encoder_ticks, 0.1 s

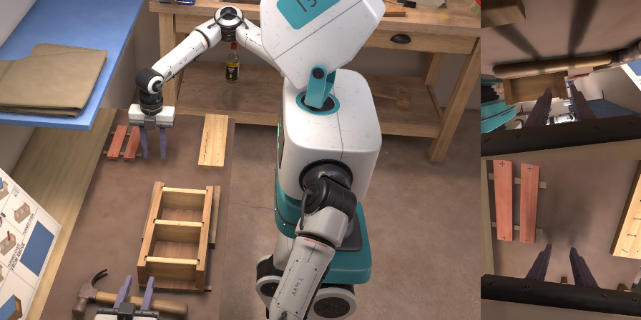R joints 104 39 -117 91 -77 71 138, 500 -211 900, -1 3 -100, -100 0 1, 42. L joints 31 56 -31 67 134 -91 82, 453 279 923, 0 -96 -29, 100 0 0, 42. Torso joints 372. Base. Camera 250 1005 1974, -1 -75 -66, -100 -4 6
3230,2487,719,3087,1169,2857,3616,42,2397,2682,1693,2809,3576,1014,2985,42,372,0,0,2048

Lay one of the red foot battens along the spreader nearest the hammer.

3245,2429,686,3061,1129,2910,3654,42,2397,2682,1693,2808,3576,1014,2984,42,372,0,0,2048
